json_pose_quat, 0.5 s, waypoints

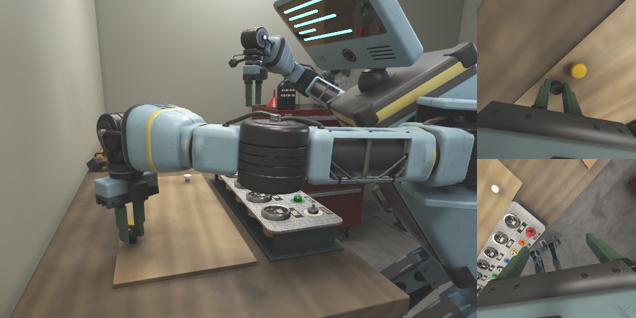R 448 -324 1077, 0 0 -100, -22 -98 0, 110. L 668 244 852, 0 -1 -100, -57 -82 0, 24. Base. Camera 398 831 1152, 9 -97 -24, -100 -9 0
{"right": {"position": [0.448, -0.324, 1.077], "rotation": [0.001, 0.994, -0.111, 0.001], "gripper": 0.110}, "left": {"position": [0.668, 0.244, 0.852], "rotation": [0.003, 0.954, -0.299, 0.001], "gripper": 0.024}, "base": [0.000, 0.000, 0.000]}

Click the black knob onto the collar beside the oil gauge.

{"left": {"position": [0.604, 0.206, 0.937], "rotation": [0.003, 0.954, -0.299, 0.002], "gripper": 0.000}}
